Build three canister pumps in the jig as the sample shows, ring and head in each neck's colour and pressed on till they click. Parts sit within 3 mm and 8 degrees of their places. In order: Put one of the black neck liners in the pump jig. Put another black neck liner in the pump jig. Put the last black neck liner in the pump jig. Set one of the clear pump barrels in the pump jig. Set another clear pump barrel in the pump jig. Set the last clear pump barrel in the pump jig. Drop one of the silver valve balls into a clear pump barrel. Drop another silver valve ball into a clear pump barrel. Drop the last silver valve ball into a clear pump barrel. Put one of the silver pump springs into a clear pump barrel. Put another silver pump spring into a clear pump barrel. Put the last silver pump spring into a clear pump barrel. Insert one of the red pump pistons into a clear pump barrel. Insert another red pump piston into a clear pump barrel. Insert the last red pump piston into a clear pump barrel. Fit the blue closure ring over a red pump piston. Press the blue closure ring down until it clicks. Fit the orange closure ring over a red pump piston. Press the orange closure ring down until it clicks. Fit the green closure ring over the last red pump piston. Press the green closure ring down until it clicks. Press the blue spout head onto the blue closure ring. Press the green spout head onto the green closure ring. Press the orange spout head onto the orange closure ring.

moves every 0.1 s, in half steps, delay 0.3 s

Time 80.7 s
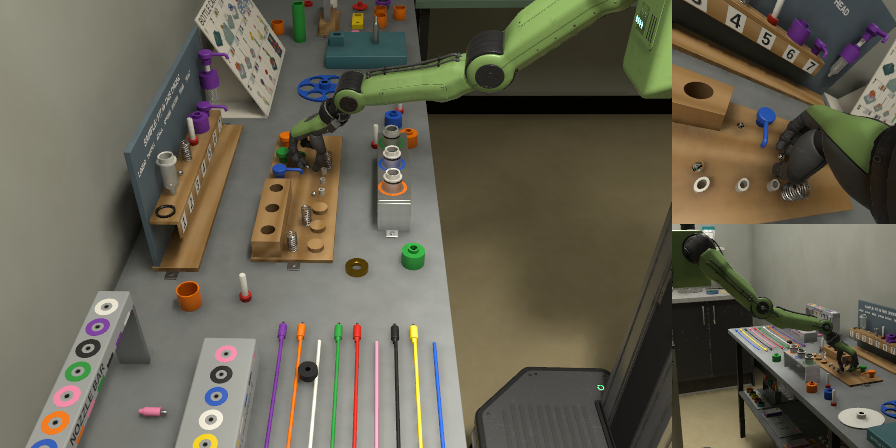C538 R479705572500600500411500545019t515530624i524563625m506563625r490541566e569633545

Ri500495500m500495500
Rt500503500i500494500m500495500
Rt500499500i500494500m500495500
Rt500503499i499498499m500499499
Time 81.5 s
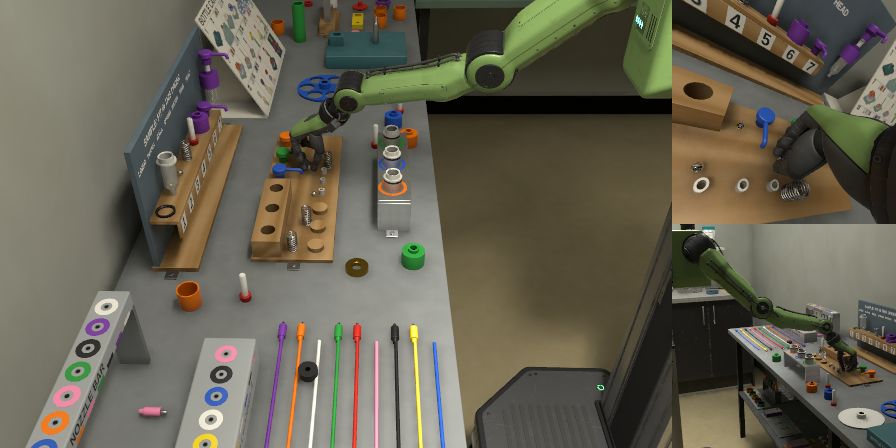C538 R479705572500600500411500545005t515534625i524553626m506553626r490541566e569633545

hold
R500496500t500505499r500501498
R502476499500502500500i500497499
R505452498500504500500t500505499
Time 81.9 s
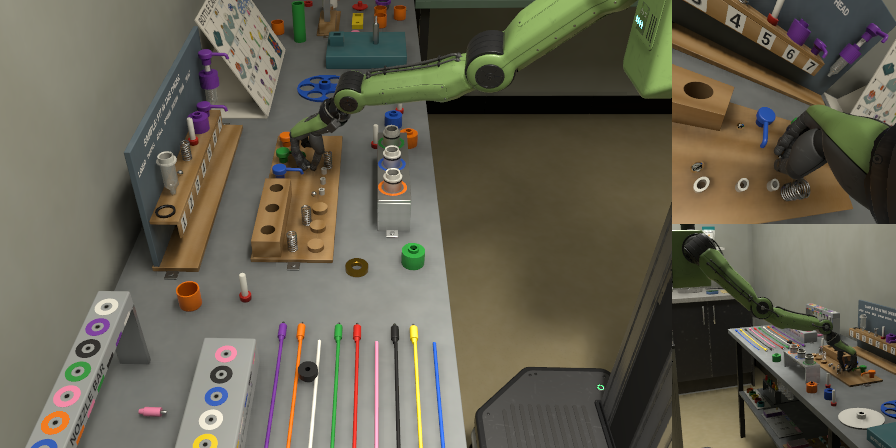C538 R479705572500600500411500545004t515536624i524555626m507555625r490541562e569633545

R518432492500506500500t500505499m500498499
R536426482t500504499i499498499r500500501
R558432472500504500500
R571440464
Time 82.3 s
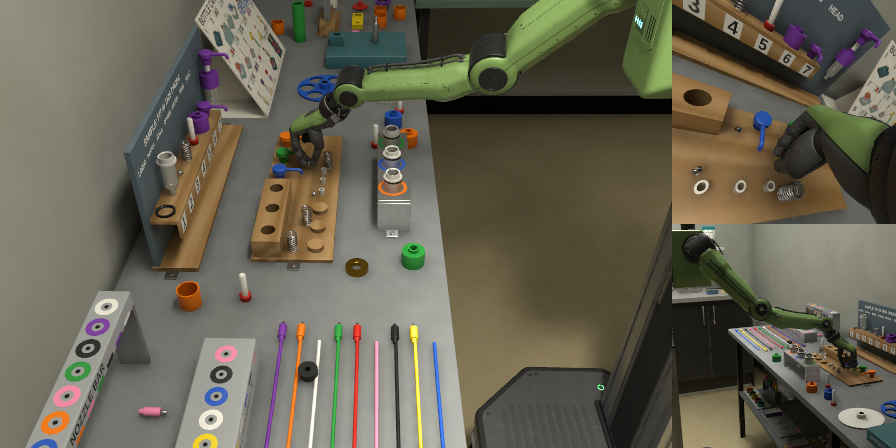C538 R480701572500600500411500547004t515536625i524554626m507554625r490541560e572636546

R582454459t501504499
R585462455i500498500r500499501
R589470454499498498500
R591472453499496498500t500504499
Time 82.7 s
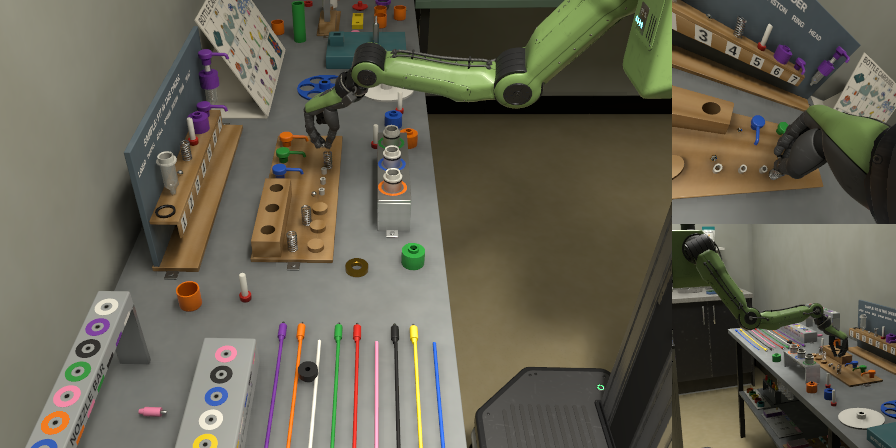C538 R490687567500600500413500549004t515535625i524554625m507554625r490541561e585644547

R591474453499494498500
R587474455500494500500
R571478462500494500500
R555484471499496498500
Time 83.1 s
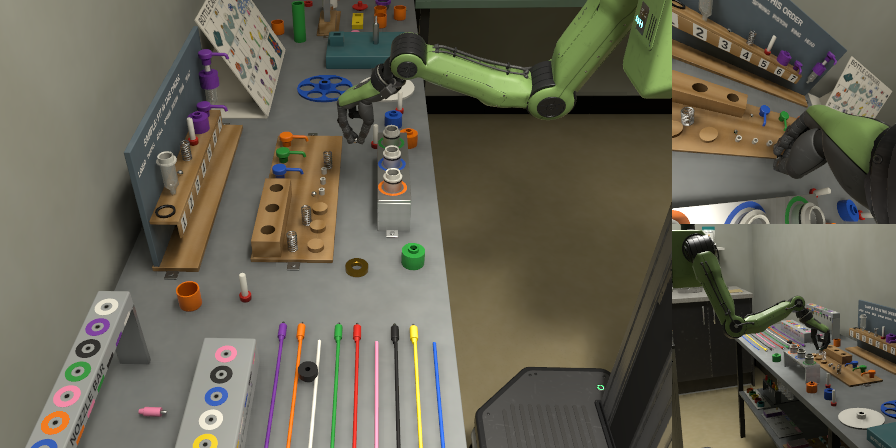C538 R508680558500600500412500548004t516535625i524554626m507554625r490541562e602651547

R529492483
hold
hold
hold
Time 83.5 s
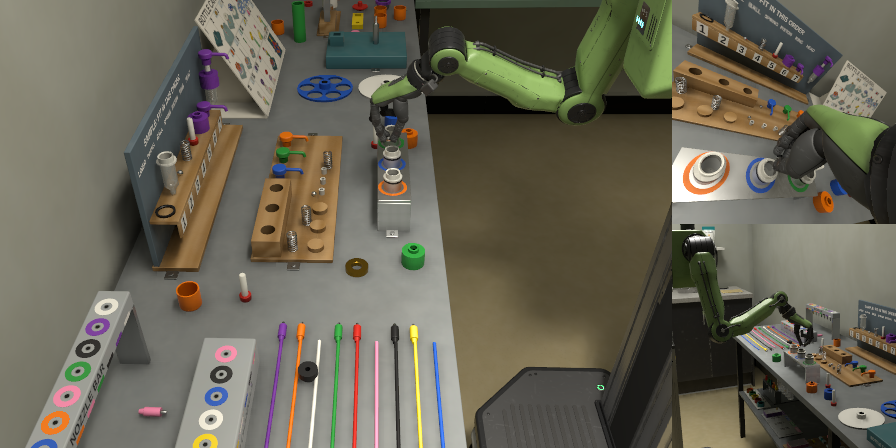C538 R524675551499600500411499545004t516535625i524554626m507554625r490541562e615653546

hold
hold
hold
hold
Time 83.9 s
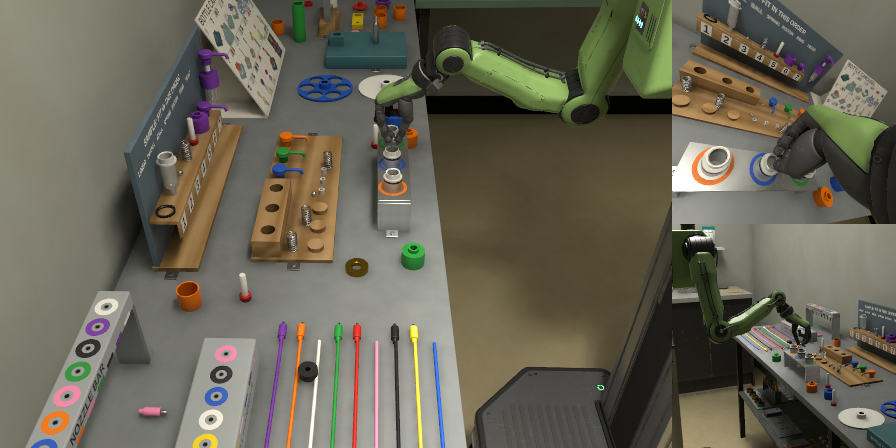C538 R525675550500600500410500545004t516535625i524554626m507554625r490541562e615654546

hold
R499508498500498500500
R499516498
R502522499500496500500
R500518500
R500512500
R500504500
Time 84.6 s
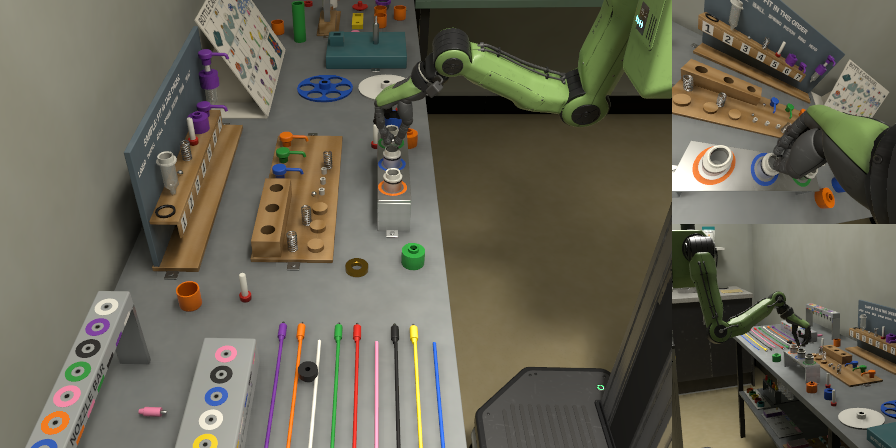C538 R525676550500600500410500544004t516535625i524554626m507554625r490541562e616654545

hold
hold
Rt500502500i500499500m500499500
Rt499500500i500499500m500499500
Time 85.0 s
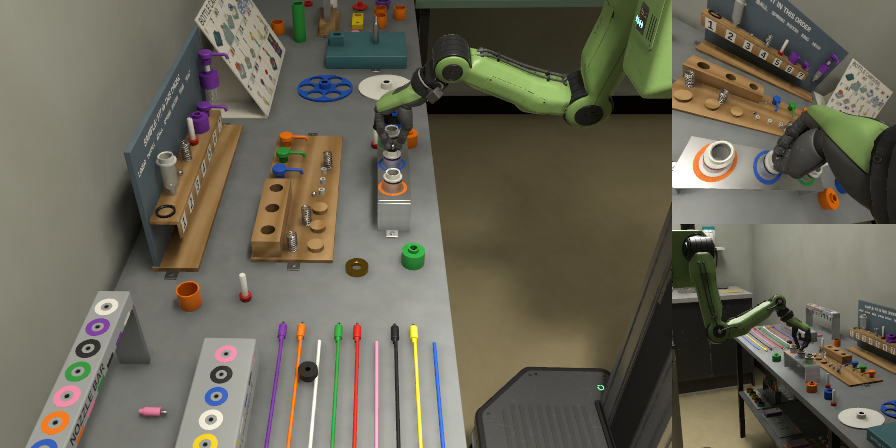C538 R525679550500600500410500543004t516535625i524554626m507554625r490541562e617654545

Rt500499500i500502500m500502500
Rt500497500i500503500m500503500
Rt500496500i500505500m500505500
Rt500496500i500508500m500506500r500500501
Rt500499499i499505499r500500503
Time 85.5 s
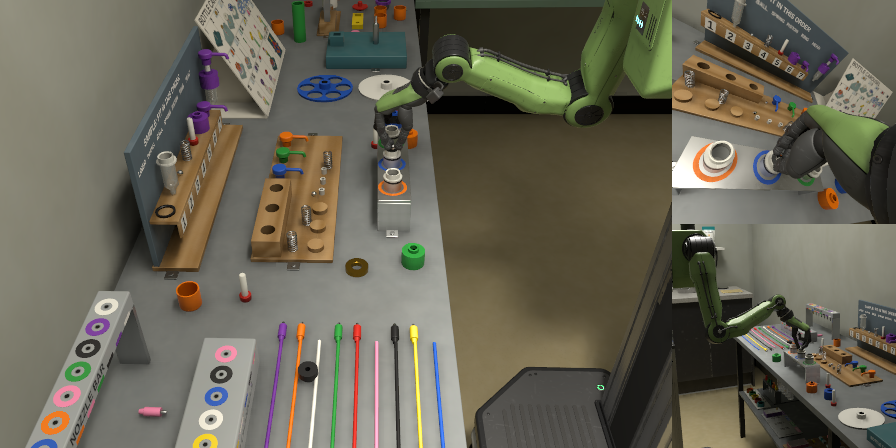C538 R525679550500600500410500543005t515534625i524554626m507555626r490541562e617654545

hold
Rr500500503
hold
R500498500
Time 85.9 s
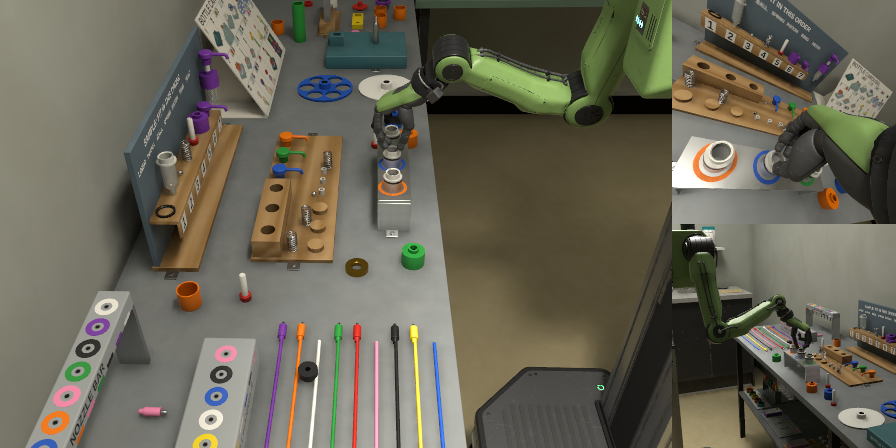C538 R525679550500600500410500543016t515531625i524562626m507561626r490540563e617654545

hold
R500488500t500498500i500502500m500502499
R500474500500502500500
R500470500500504500500m500502500
R500482500
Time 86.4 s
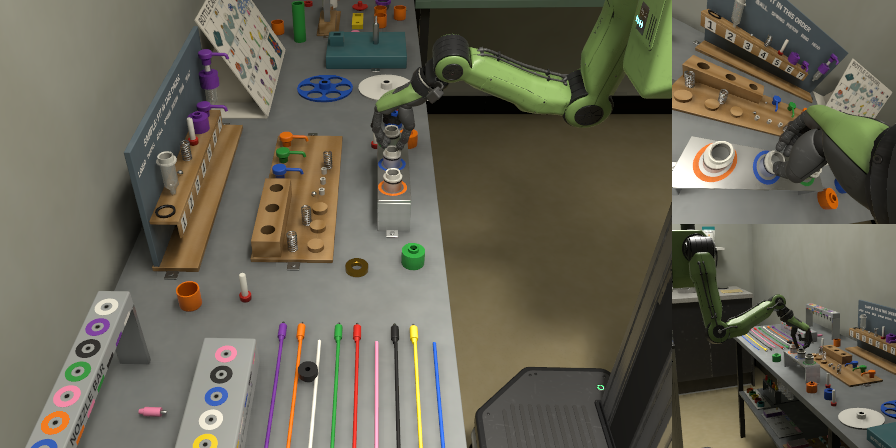C538 R525678550500600500410500543015t515532624i523562625m507562626r490540566e617654545

hold
hold
B500500501
B501500509
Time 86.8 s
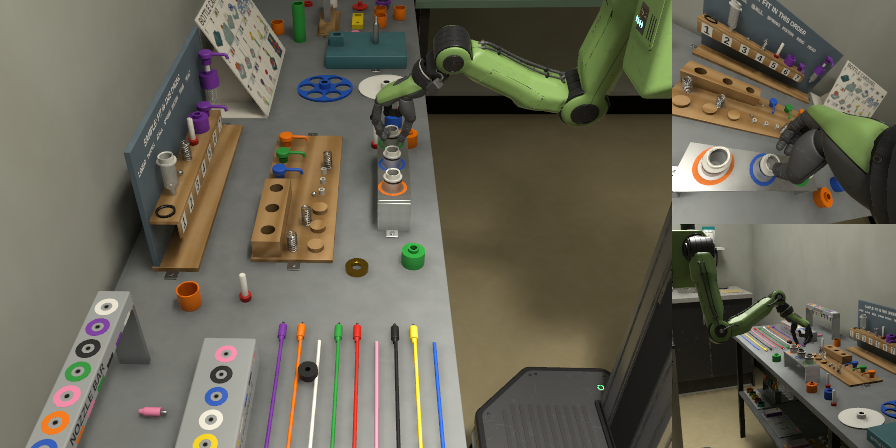C538 R525674550500600500410500544019t515530624i523564625m507564625r490540566e615654546

B503500523
R499500498 B505500541
R497500497 B507500556
R497500497500498500500 B509501567
R498500496 B510501572
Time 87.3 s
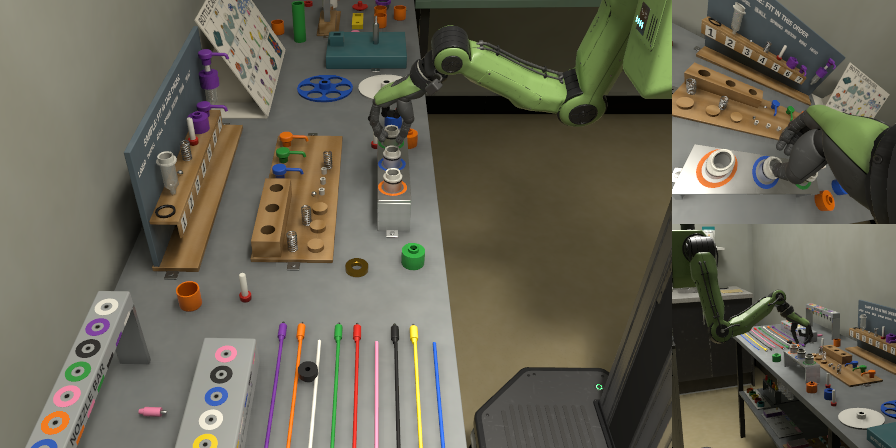C538 R524674548500600500410500543019t515530624i523564625m507564625r490540566e613654545

B510501573
B509501569
B508500560
B506500548
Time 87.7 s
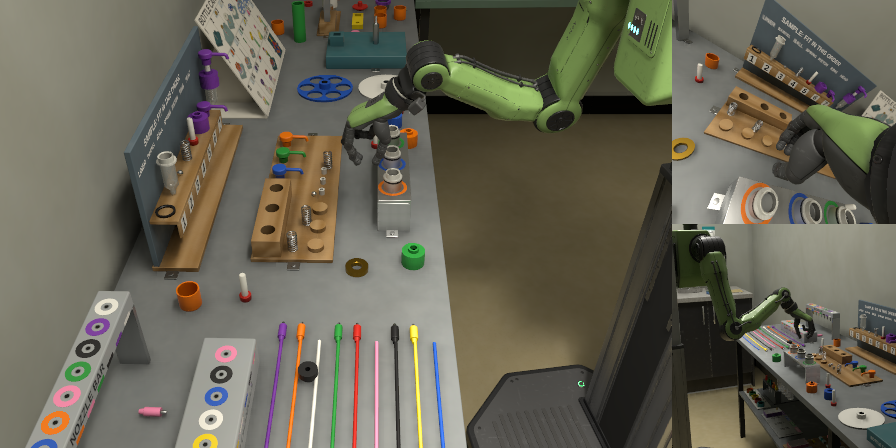C538 R511674528500600500404500527019t515530624i523564625m507564625r490540566e598654539

B504500533
R501500502 B502500517
R502500504
R502500504500502500500
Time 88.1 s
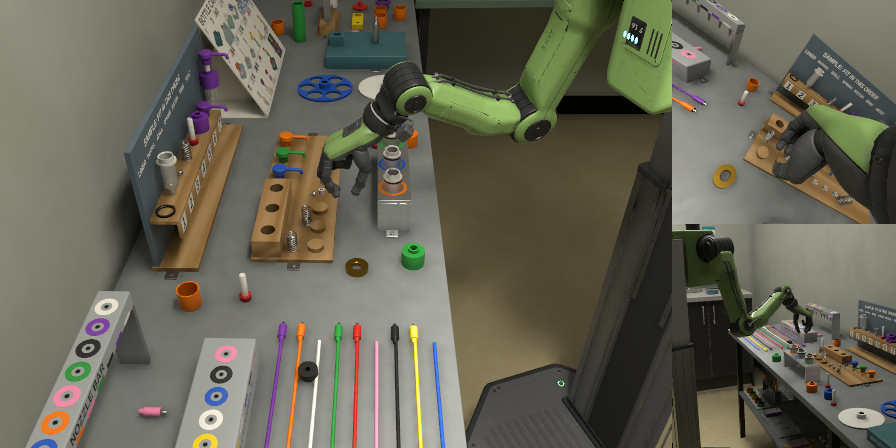C538 R499674501500600500400500507019t515530624i523564625m507564625r490540566e585654531

hold
hold
hold
R493512523500510500500
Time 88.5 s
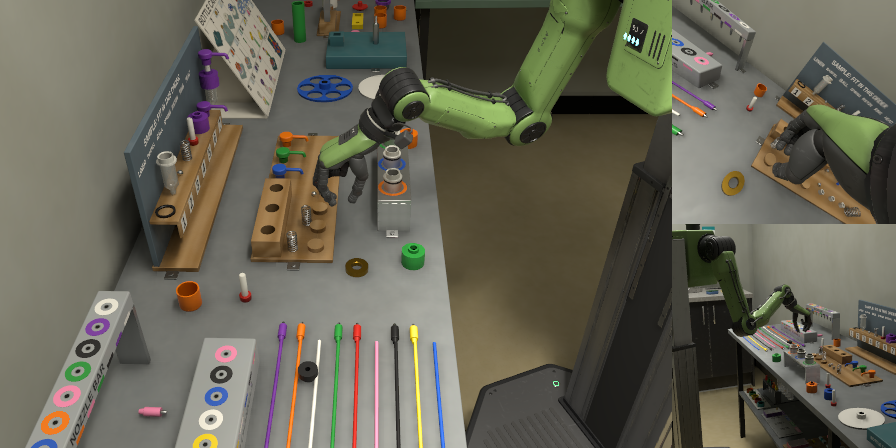C538 R498674497500600500400500504019t515530624i523564625m507564625r490540566e583654529

R486524548500520500500
R479538571500528500500
R474544584500534500500
R471548592500536500500
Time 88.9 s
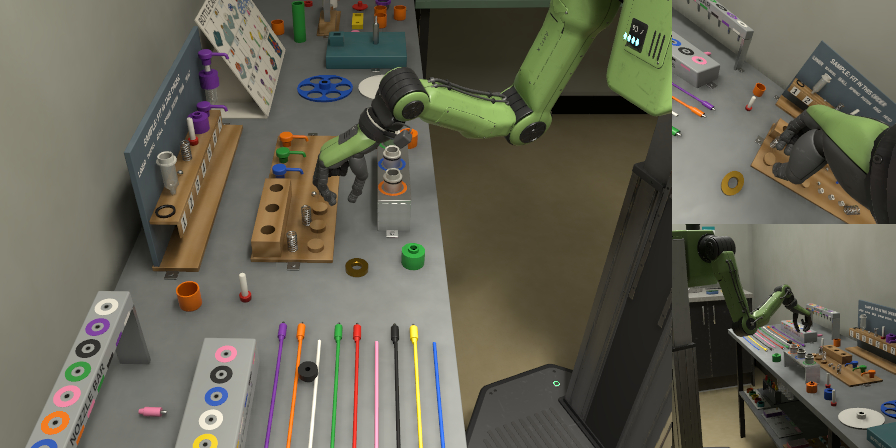C538 R498674497500600500400500505019t515530624i523564625m507564625r490540566e583653531

R471546592500536500500
R472546594501536502500
R471546596501534502500
R471546596500534500500
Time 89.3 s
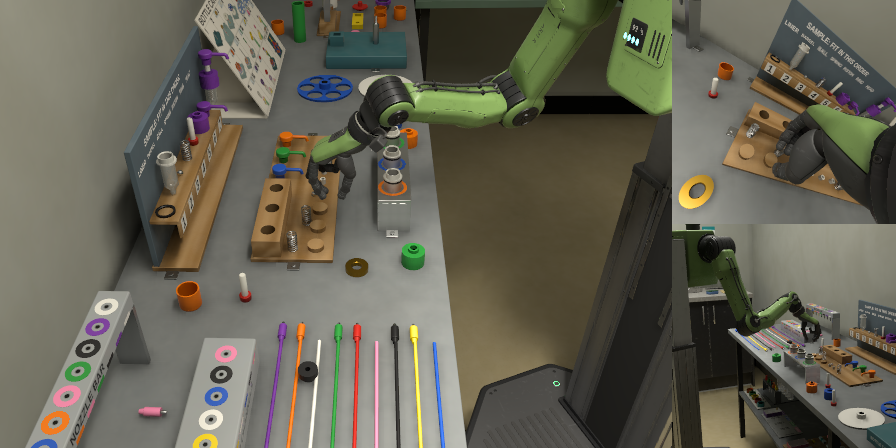C538 R493683514501600500404501529019t515530624i523564625m507564625r490540566e581650541

R471544592500532500500
R475536577500526500500
R482526558500520500500
R493512534
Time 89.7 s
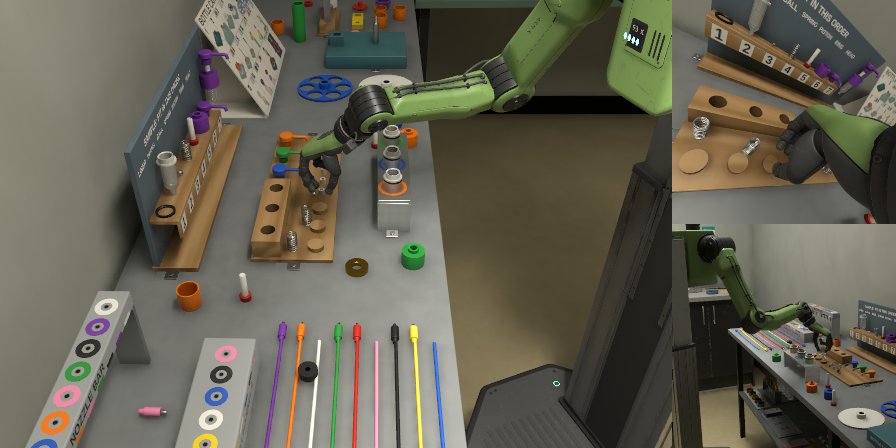C538 R487694533500600500415500552019t515530624i523564625m507564625r490540566e578646548

R499502513
hold
R500498500500500500500
R500502500
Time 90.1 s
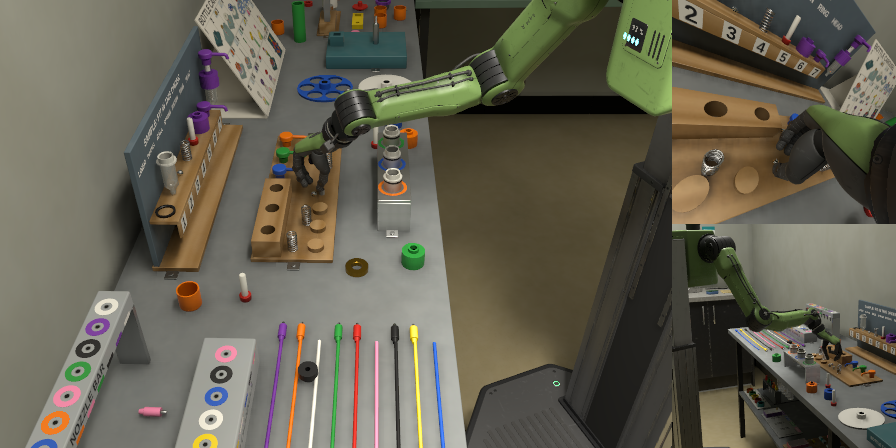C538 R483700545500600500423500564019t515530624i523564625m507564625r490540566e574643550

R500514500500494500500
R502526499500490500500
R504530500500490500500
R502522499500492500500
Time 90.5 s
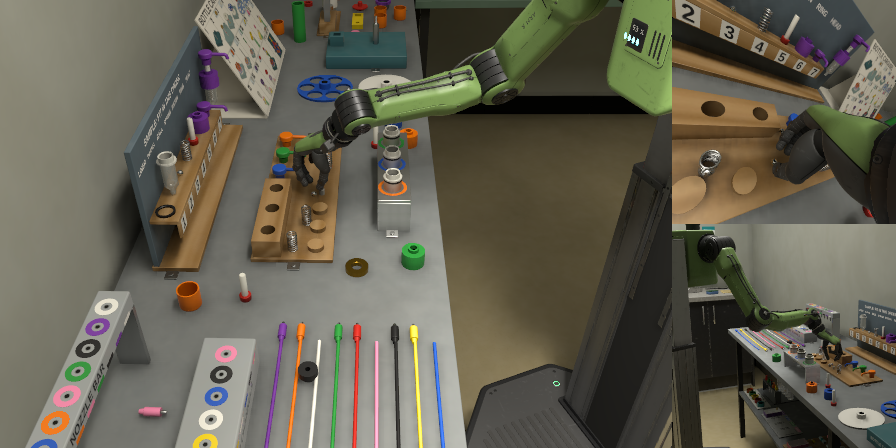C538 R483700546500600500423500564019t515530624i523564625m507564625r490540566e574643550

R502512499
hold
hold
Rt500503500i500496500m500496500
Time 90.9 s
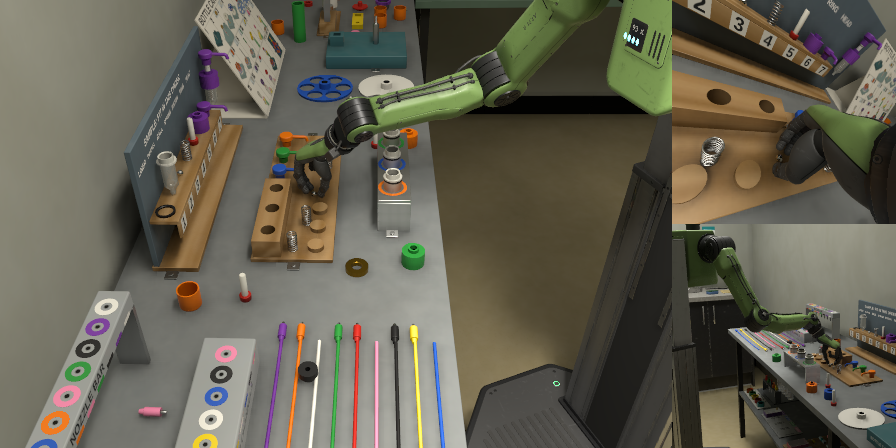C538 R483705546500600500419500559019t515530624i523564625m507564625r490540566e575644549

Rt500504500m500495500
Rt500504500i500495500m500495500
Rt500503500i500495500m500495500
Rt500503500i500495500m500495500
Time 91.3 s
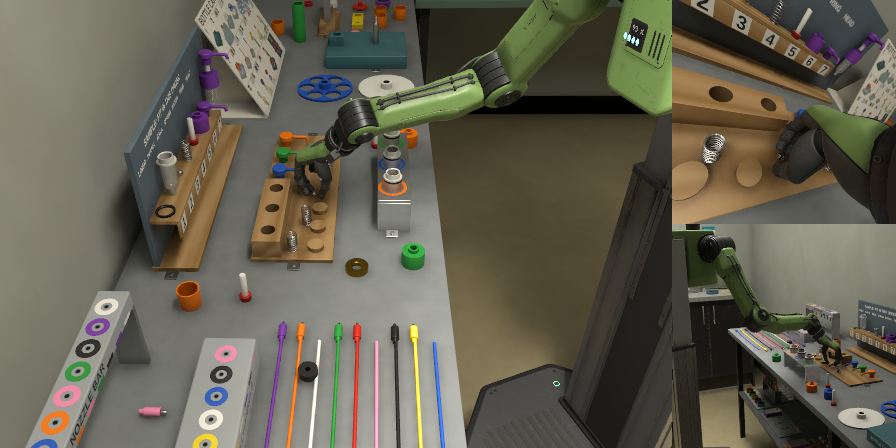C538 R483705546500600500419500559018t515530624i523563625m507564625r490540566e575644549

Rt500503500i500495500m500495500
Rt500503500i500495500m499494500
Rt499500500i500497500m499499500
Rt500504499i499498499m499498499r500500499
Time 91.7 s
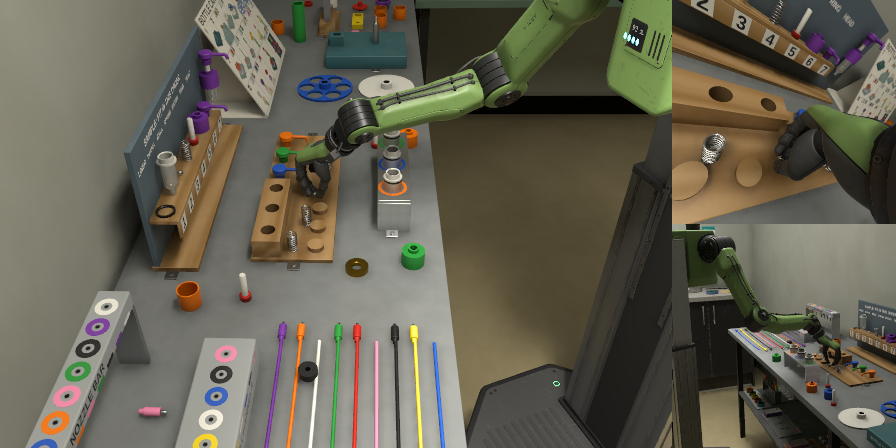C538 R483705546500600500419500559007t515535624i524557625m507557626r490540566e575644549

Rt500506498m500499498r500500497
Rt501508498i499498499m500497498
Ri500497499r500500497
Ri500496499r500500497
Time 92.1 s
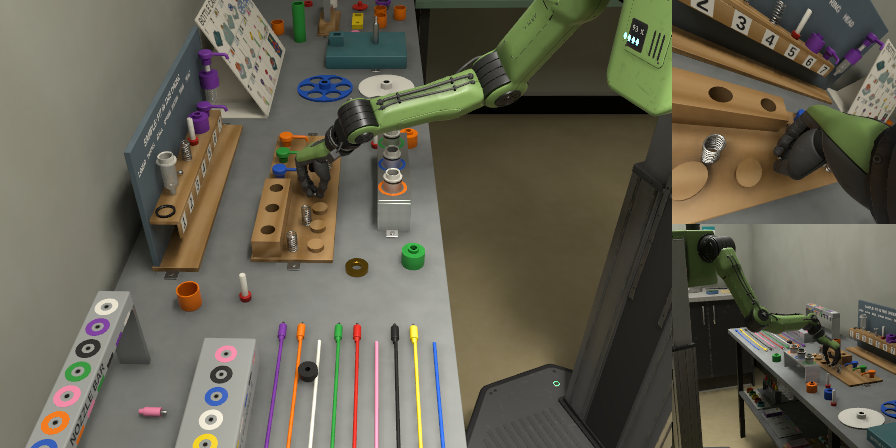C538 R483705546500600500419500559004t515535624i524554626m506554626r490540565e575644549

Rt500505499
Rr500501498
R500496500
R502474499500508500500m500498500
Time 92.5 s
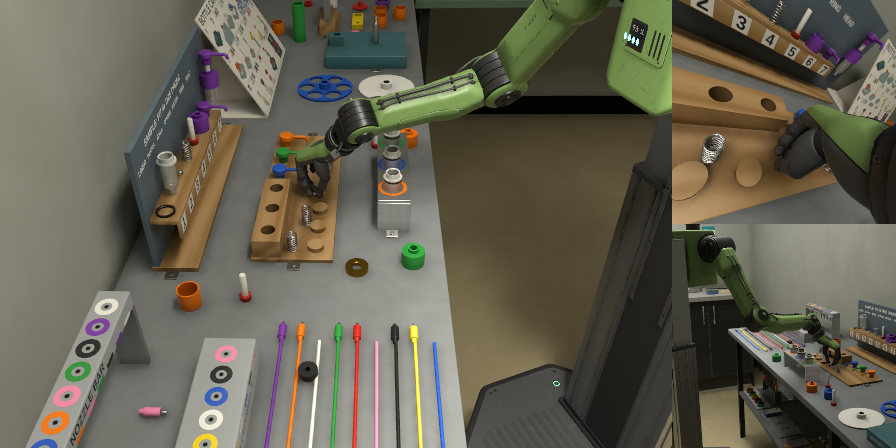C538 R483705546500600500419500559003t515537624i524554626m506554625r490541561e575644549

R507446497500518500500t500504499i499498499
R525424487500522500500
R548416479500522500500t500503499r500500501
R568424470500516500500
